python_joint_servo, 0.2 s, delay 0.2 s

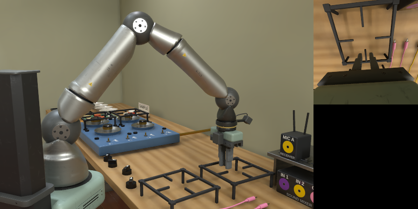R joints 51 34 -9 101 7 45 -24, 321 -445 932, 0 0 -100, -63 -77 0, 22. Torso joints 535. Base. Camera -657 -598 1307, 91 38 -17, 38 -93 -1
arm.servo_j([0.884, 0.593, -0.163, 1.761, 0.131, 0.794, -0.425])
arm.gripper.move(0.022)
torso.move(0.535)
base.move(0.000, 0.000, 0.000)

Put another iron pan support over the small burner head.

arm.servo_j([0.884, 0.605, -0.163, 1.769, 0.134, 0.773, -0.423])
